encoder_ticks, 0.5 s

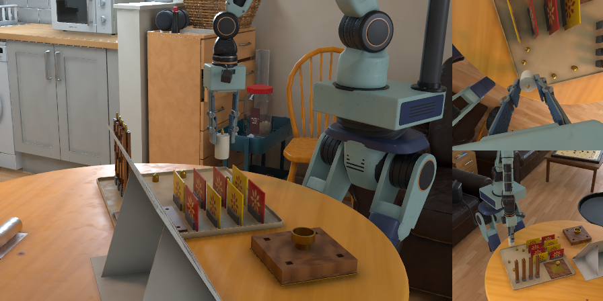R joints 19 26 -11 128 11 26 -107, 360 -178 129, 1 0 -100, 93 -37 1, 36. Torso joints 382. Base. Camera 1332 952 535, -63 -72 -29, -76 65 2
2259,2341,1921,3507,2176,2346,831,36,382,0,0,2048

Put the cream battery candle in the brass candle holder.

2060,2251,1914,3484,2116,2459,1075,0,382,0,0,2048
